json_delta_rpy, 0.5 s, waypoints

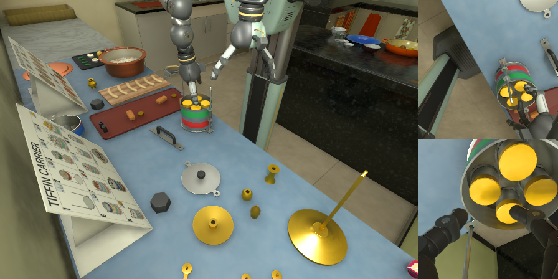R 450 31 1015, -13 11 -99, -64 -77 0, 44, tips 0 -31 145, 23 101 131, 0 31 147, -23 101 131. L 449 245 1181, -1 0 -100, 83 -56 0, 126, tips 0 85 139, 23 -84 140, 0 -84 140, -23 -84 140. Base. Camera 937 600 1456, -53 -53 -67, -72 69 2

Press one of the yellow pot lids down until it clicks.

{"right": {"position": {"x": -0.2, "y": 0.0, "z": 0.2}, "grip": 0.00, "thumb": {"thumb_x": 0.0, "thumb_y": 70.5, "thumb_z": -15.4}, "index": {"index_x": 0.0, "index_y": -86.1, "index_z": 25.6}, "middle": {"middle_x": 0.0, "middle_y": -20.6, "middle_z": 8.7}, "ring": {"ring_x": 0.0, "ring_y": -86.8, "ring_z": 26.2}}, "left": {"position": {"x": 0.0, "y": 0.2, "z": 0.0}, "thumb": {"thumb_x": 0.0, "thumb_y": 0.3, "thumb_z": -0.6}, "index": {"index_x": 0.0, "index_y": -0.8, "index_z": -0.1}, "middle": {"middle_x": 0.0, "middle_y": -0.1, "middle_z": -0.1}, "ring": {"ring_x": 0.0, "ring_y": -0.1, "ring_z": -0.1}}}
